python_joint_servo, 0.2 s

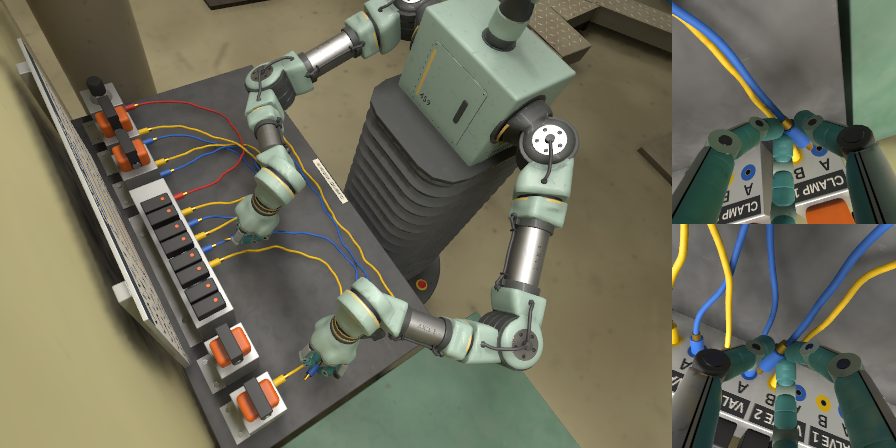R joints 68 9 -72 86 93 -128 31, 574 -24 82, 30 -13 -95, 15 98 -9, 8, tips 0 -18 150, 7 5 147, -7 6 147. L joints 58 45 -56 100 91 -113 0, 572 299 82, 31 6 -95, -16 99 1, 8, tips 0 19 150, 7 -5 147, -7 -5 146. Torso joints 415. Base. Camera 732 379 962, -36 -33 -87, -83 53 15
right.servo_j([1.192, 0.157, -1.260, 1.500, 1.627, -2.236, 0.537])
right.gripper.move(0.008)
right.move_thumb(0.000, -0.018, 0.150)
right.move_index(0.007, 0.005, 0.147)
right.move_middle(-0.007, 0.006, 0.147)
left.servo_j([1.005, 0.788, -0.969, 1.742, 1.584, -1.969, -0.007])
left.gripper.move(0.008)
left.move_thumb(0.000, 0.019, 0.150)
left.move_index(0.007, -0.005, 0.147)
left.move_middle(-0.007, -0.005, 0.146)
torso.move(0.415)
base.move(0.000, 0.000, 0.000)

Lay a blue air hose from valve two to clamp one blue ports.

right.servo_j([1.181, 0.027, -1.226, 1.306, 1.536, -2.134, 0.292])
right.gripper.move(0.000)
right.move_thumb(0.000, -0.005, 0.144)
right.move_index(0.004, -0.002, 0.144)
right.move_middle(-0.004, -0.002, 0.144)
left.servo_j([0.990, 0.785, -0.922, 1.611, 1.595, -1.894, -0.295])
left.gripper.move(0.000)
left.move_thumb(0.000, 0.010, 0.147)
left.move_index(0.004, -0.001, 0.145)
left.move_middle(-0.004, 0.001, 0.143)
